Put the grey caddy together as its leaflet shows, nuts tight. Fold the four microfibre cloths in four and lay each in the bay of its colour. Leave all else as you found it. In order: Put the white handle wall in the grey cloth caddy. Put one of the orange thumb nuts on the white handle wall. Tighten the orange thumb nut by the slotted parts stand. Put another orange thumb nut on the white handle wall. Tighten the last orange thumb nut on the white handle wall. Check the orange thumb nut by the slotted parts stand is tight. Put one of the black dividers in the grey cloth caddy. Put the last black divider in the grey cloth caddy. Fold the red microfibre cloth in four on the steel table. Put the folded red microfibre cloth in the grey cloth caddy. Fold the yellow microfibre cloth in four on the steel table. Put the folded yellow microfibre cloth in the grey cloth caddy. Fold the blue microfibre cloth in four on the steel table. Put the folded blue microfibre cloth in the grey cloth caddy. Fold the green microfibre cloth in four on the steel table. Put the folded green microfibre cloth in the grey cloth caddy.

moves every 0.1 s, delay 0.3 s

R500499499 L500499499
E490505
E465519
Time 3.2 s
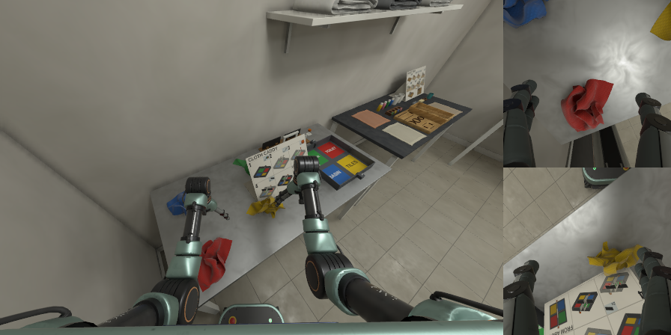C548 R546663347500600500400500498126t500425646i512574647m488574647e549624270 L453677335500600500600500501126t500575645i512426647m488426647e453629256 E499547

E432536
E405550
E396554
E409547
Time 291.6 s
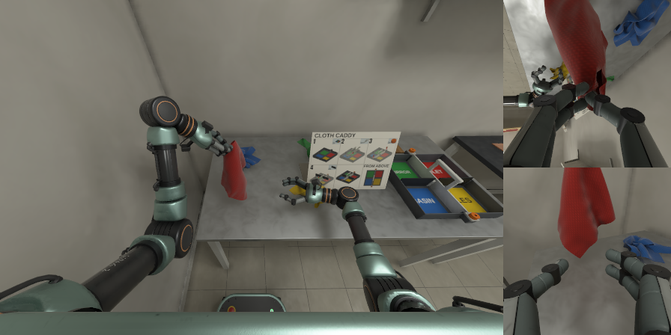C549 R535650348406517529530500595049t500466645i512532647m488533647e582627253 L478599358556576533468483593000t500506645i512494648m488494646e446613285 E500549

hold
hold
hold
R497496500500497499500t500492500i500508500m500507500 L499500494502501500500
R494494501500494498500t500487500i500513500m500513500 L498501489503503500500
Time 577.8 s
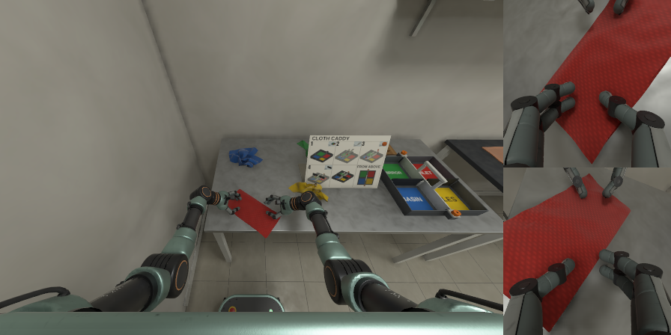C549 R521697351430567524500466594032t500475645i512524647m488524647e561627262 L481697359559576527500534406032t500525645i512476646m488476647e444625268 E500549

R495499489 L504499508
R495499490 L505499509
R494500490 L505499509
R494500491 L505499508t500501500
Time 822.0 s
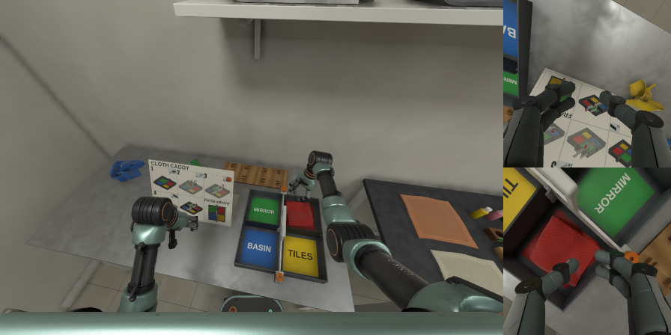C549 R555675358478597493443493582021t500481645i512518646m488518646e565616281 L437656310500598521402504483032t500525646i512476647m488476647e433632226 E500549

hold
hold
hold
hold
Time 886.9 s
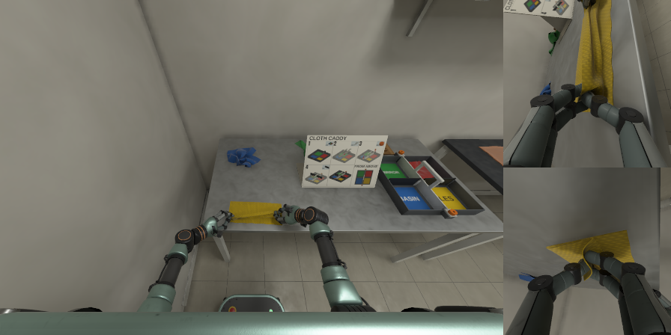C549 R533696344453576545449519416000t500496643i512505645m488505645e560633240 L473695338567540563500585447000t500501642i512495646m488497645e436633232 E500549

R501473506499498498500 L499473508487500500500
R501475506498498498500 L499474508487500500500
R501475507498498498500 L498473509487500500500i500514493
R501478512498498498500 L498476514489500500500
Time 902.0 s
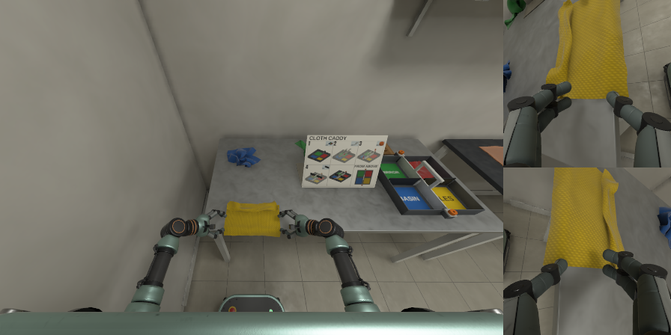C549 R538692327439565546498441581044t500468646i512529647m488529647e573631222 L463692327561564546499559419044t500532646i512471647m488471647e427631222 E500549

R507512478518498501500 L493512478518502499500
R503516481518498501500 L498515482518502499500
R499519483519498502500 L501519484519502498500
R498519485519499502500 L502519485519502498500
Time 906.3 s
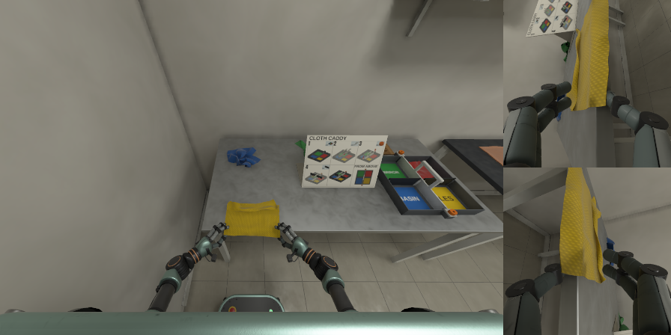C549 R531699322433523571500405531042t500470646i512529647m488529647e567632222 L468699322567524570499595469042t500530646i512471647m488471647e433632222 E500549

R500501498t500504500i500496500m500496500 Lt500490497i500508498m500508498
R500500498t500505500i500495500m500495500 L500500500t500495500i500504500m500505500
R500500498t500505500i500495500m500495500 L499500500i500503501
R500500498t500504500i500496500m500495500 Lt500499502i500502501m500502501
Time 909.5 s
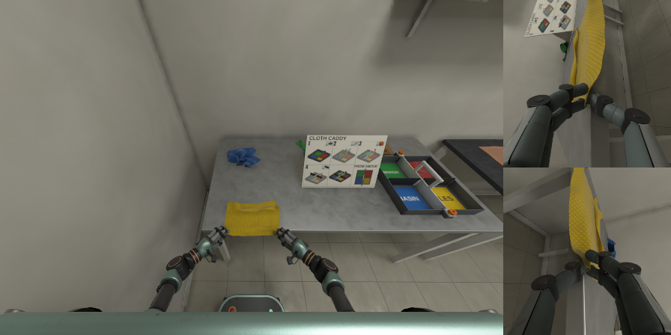C549 R532699321433524570500405532000t500494647i512505648m488505647e567632221 L468699322567525570500594467000t500507643i512494644m488493645e433632222 E500549

R502463505486500499500 L497462502486500500500t500499500i500501500m500501500
R501463505486501500500 L498461502486499500500
R501463504486500501500 L499462503486500499500i500502499
R500462504485500501500 L500461503485500499500t500497499m500502499
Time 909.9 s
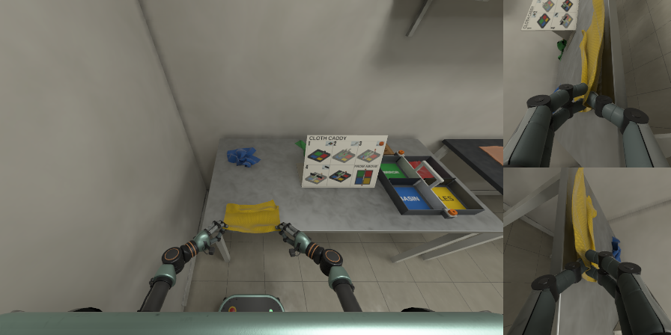C549 R532687323433536565499412548000t500494647i512506648m488504647e570630214 L467686324567536565500588452000t500506643i512493645m488493645e430630215 E500549

R500461504485500501500 L500462504485500499500i500503499m500503499
R500462504486500500500 L500463504486500500500
R500461504486500500500 L499461503486500500500m500502499
R500461503485501500500 L500461503485500500500
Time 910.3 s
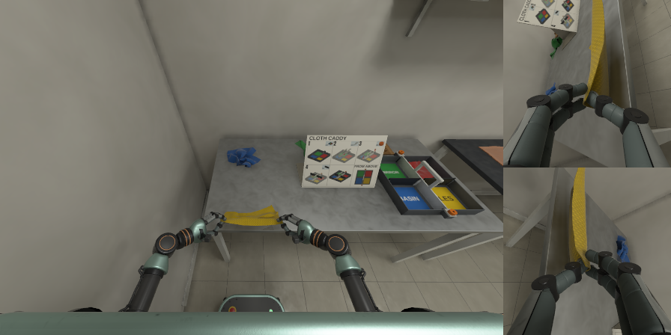C549 R532672324433548556500424565000t500495646i512506648m488504647e574629213 L467671325567548557500576435000t500506643i512493645m488493645e426629214 E500549

R500462502485500501500 L500463502486500499500i500504499m500503499
R500461502485500501500 L500461502486500499500
R500461500486500500500 L500461499486500500500i500503499
R500458497486500500500 L500458497486500500500
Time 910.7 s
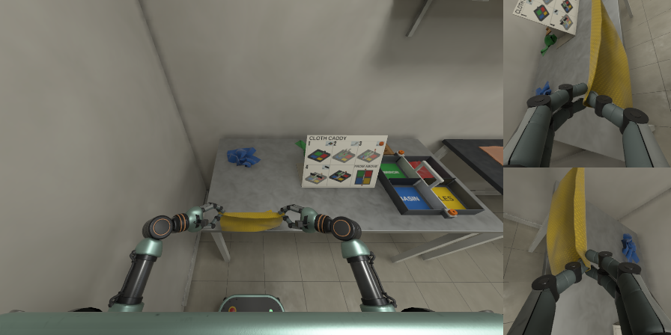C549 R532656326434559546500439579000t500495646i512506648m488504647e578630220 L467656326567558546500562421000t500506643i512493645m488493645e422630221 E500549

R500459495486500500500 L500459495486500500500
R499460493486500501500 L500460493486500499500
R499472486486500501500 L500472486486500499500t500495498i500504498m500504498
R500485478488499500500 L500486477488501500500t500497499i500503499m500503499
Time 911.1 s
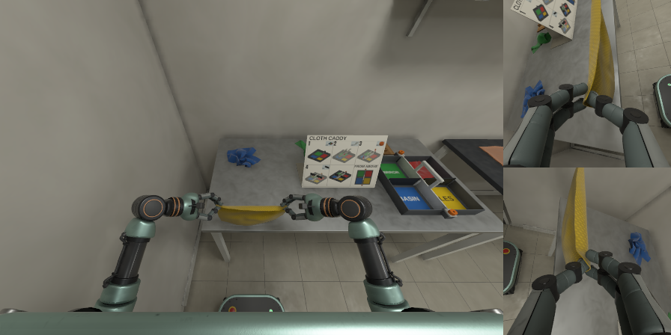C549 R532640325434567533500455590000t500495646i512506648m488504647e583630232 L467640325567566534501545411000t500507643i512493646m488493645e417630232 E500549

R500496474491499500500 L500497474491501500500
R500501476494500500500 L500501476494500500500
R500503484496500501500 L500502485496500499500
hold
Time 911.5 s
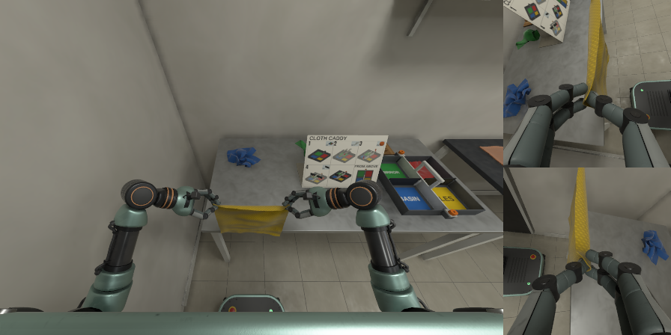C549 R532633317434572522500471596000t500496646i512506648m488504647e586628235 L467633317567571522500529404000t500507643i512493646m488493646e413628235 E500549

L500500500
hold
hold
hold
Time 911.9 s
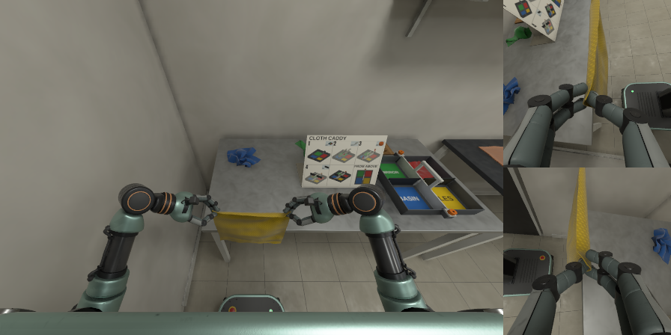C549 R532634314433572519500475597000t500496646i512506648m488503647e588628234 L467634314567571520501526403000t500507644i512493646m488493646e412628234 E500549

hold
hold
hold
hold
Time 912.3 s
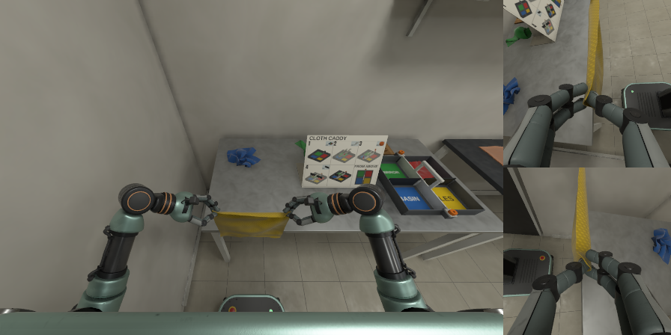C549 R532634314433572519500474597000t500496646i512506648m488503647e588628234 L467633314567571520501526403000t500507644i512493646m488493646e412628234 E500549

hold
hold
hold
hold
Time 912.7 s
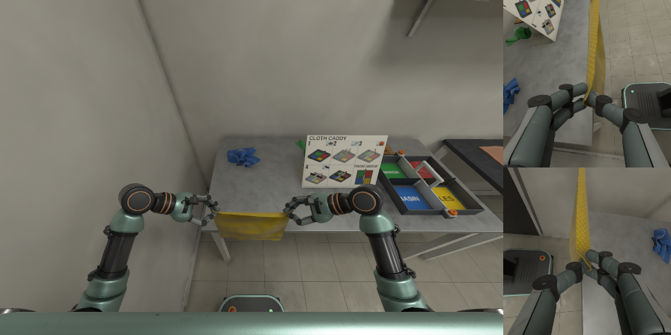C549 R532634314433572519500475597000t500496646i512506648m488503647e588628234 L467634314567571520501526403000t500507644i512493646m488493646e412628234 E500549

R500499499
hold
hold
hold
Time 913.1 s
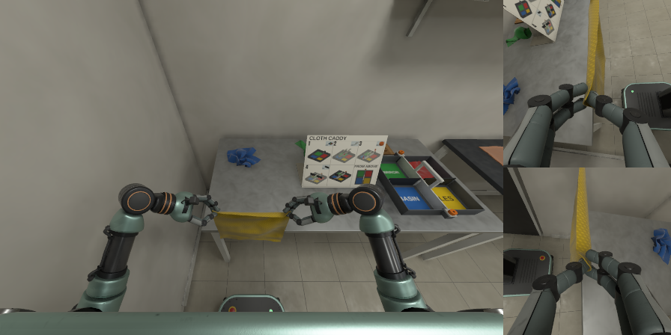C549 R532634314433572519500474597000t500496646i512506648m488503647e588628234 L467633314567571520501526403000t500507644i512493646m488493646e412628234 E500549

hold
hold
hold
hold
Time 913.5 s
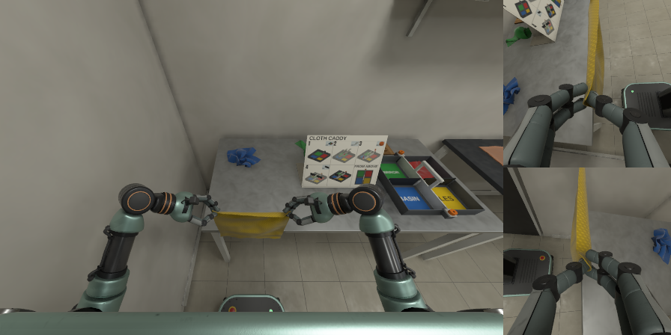C549 R532634314433572519500474597000t500496646i512506648m488503647e588628234 L467633314567571520501526403000t500507644i512493646m488493646e412628234 E500549

hold
hold
hold
hold
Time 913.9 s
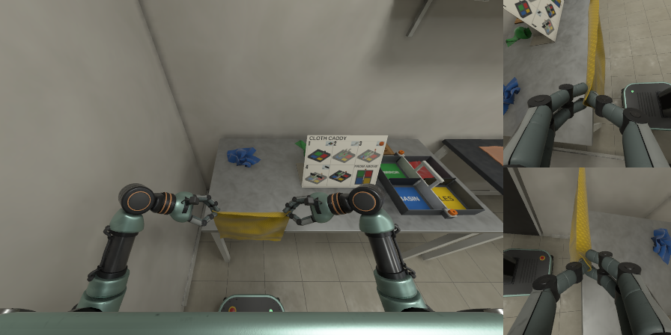C549 R532634314433572519500474597000t500496646i512506648m488503647e588628234 L467633314567571520501526403000t500507644i512493646m488493646e412628234 E500549

hold
hold
R500500499 L500501499
R500507498 L500508498
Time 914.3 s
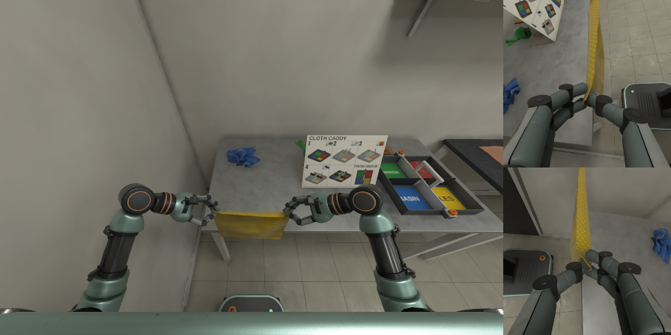C549 R532634314433572519500474597000t500496646i512506648m488503647e588628234 L467633314567571520501526403000t500507644i512493646m488493646e412628234 E500549

R500516497 L500516497500500501500
R499525496 L501524496
R499529497 L501529496
R499530497 L501531495500501500500
R500530500 L501531498
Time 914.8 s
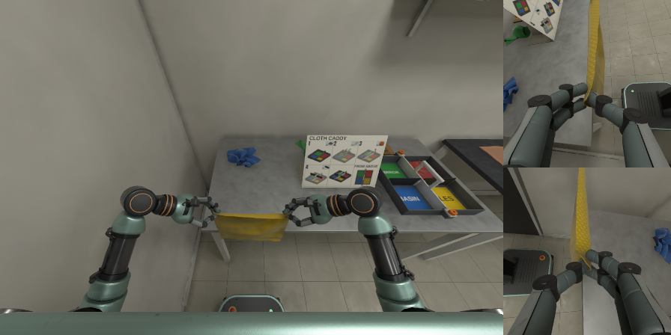C549 R532638313433572519500474597000t500496646i512506648m488503647e586629230 L467638314567572520500526403000t500507644i512493646m488493646e415629230 E500549

R500523511 L500524510
R500515523 L500516522
R500511530 L500511530t500496499i500504499
R500510531501500499500 L501510532501500501500
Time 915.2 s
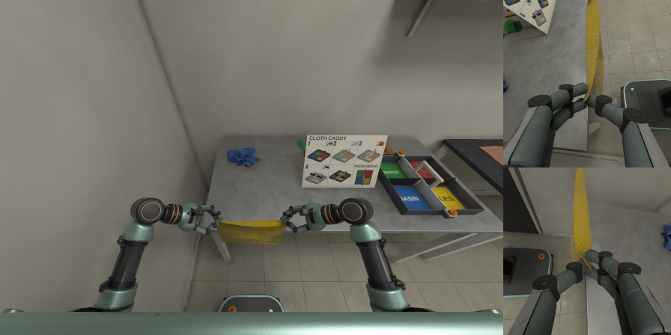C549 R532651314433572519500475597000t500496646i512506648m488503647e580630227 L468651313567572519500526403000t500507644i512493646m488493646e420630227 E500549

R500508530502500499500 L500508531502500501500
R500505530504500500500 L500505530503500501500m500504499
R501504530505500500500 L500504530504500500500
R500503531505500500500 L501503530505499500500
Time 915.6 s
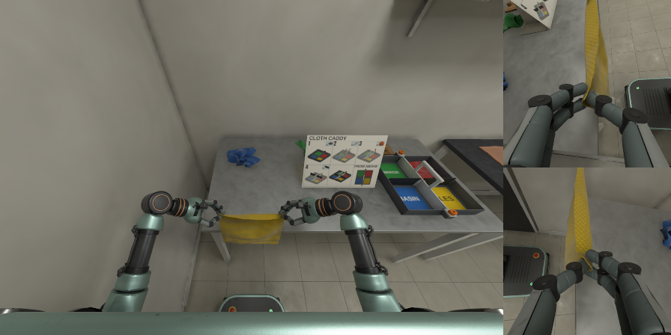C549 R532656325433572519500474597000t500496646i512506648m488503647e575631237 L468656325567572519499526404000t500506644i512493646m488493646e425631237 E500549

R500504531505501500500 L500504531505499500500t500496498i500505498
R500505531505501499500 L500504532506500500500
R500506530505500499500 L500506530506500500500
R500506530506500500500 L500507530506500500500t500495498
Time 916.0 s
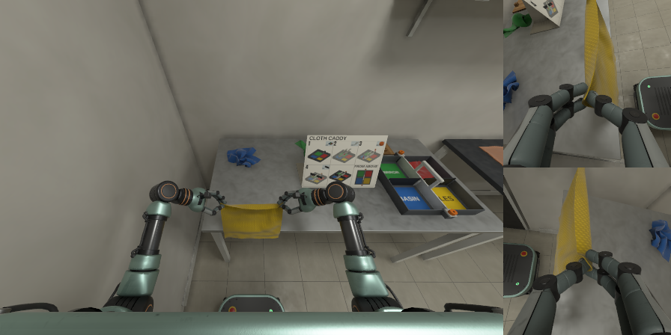C549 R532658338433570523499468595000t500496646i512506648m488503647e572631248 L468658338567571523499532405000t500506644i512493646m488493646e428631248 E500549

R500507529506501500500 L500507529505499500500
R501508530506501500500 L500507530505499501500
R500509530505500500500 L500509529506500501500t500494498i500506498m500505498
R500511529505500500500 L500511529506500500500t500495498i500505498m500504498
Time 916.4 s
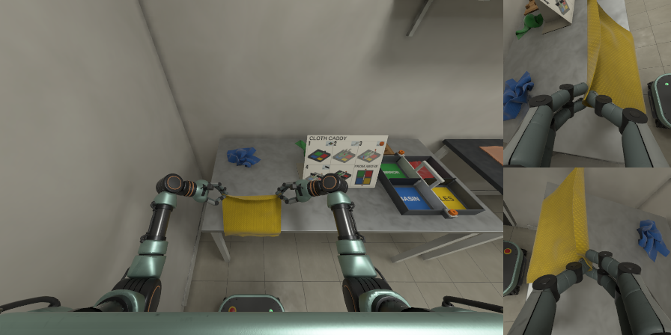C549 R532661351433568528500462592000t500496646i512506648m488503647e570629256 L468661351567568528499539408000t500506644i512493646m488493646e430629256 E500549

R500512529505500499500 L500512529505500500500
R500511527505501499500 L500511527505499500500t500494497i500506497m500506497
R500509523505501500500 L500509523505500500500t500492496i500507497m500507497
R501507516504500500500 L500507516t500491496i500509497m500508497
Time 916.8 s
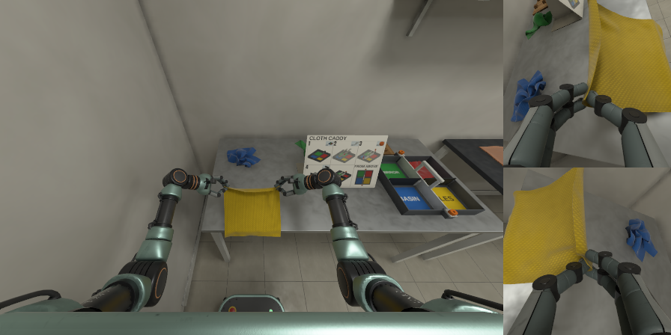C549 R532666364433566533500455590000t500496646i512506648m488503647e568625266 L468665363567566533499545411000t500506644i512493646m488493646e432625266 E500549

R501503508 L500503508502500501500t500496498i500505498m500504498
L500500502
Lt500495498
hold
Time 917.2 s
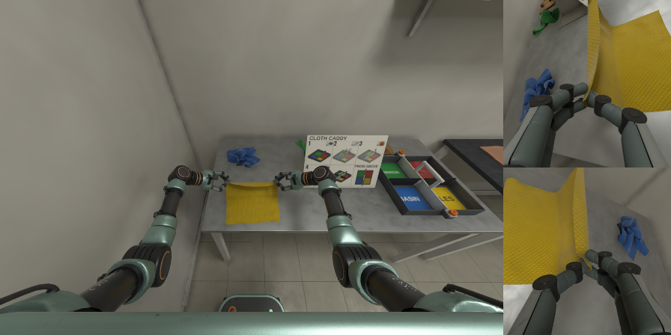C549 R532669373433564537500450587000t500496646i512506648m488503647e567622272 L468669373567565536499549413000t500506644i512493646m488494646e433622272 E500549

hold
hold
R500503496503501500500 L500504494502499500500
R500507493505501500500 L500508488505499499500
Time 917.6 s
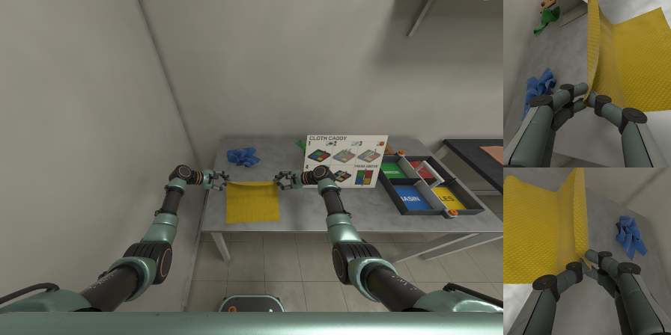C549 R532669373433564537500450587000t500496646i512506648m488503647e567622272 L468669373567565537499550414000t500506644i512493646m488493646e433622272 E500549

R501512489507500500500 L501512481507500499500
R501513487509500500500 L501512479509500499500
R501515484509500500500 L501514478509499500500
R501515483508501500500 L500515478509499500500
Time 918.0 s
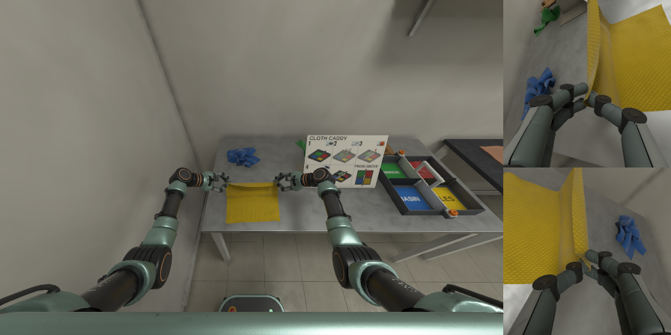C549 R532672371433563540500446584000t500496646i512506648m488503647e567624268 L468672370567563540500554416000t500506644i512493646m488493646e433625266 E500549

R501514480508500500500 L501515477508500500500
R501514478508500500500 L501514477507500500500
R501514477508500500500 L501514477507500500500
R501514477508500500500 L501514477508500499500
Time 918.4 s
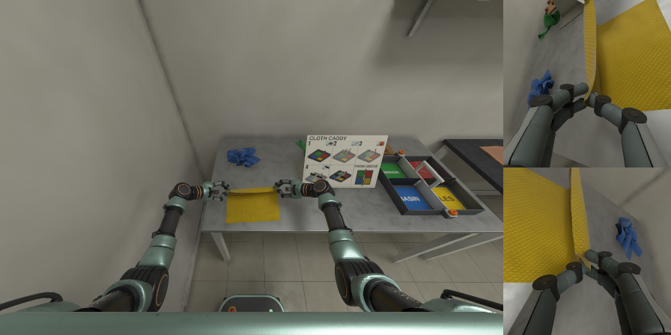C549 R532678366433558547501437578000t500496646i512505648m488503647e568628259 L468678362567557548500564423000t500506644i512493646m488493646e432630255 E500549

R501516477508500499500 L500516477508500500500
R501516477508500500500 L500516477508500500500
R501515478508500500500 L501515478509500500500
R501515478509500500500 L501515478509500500500
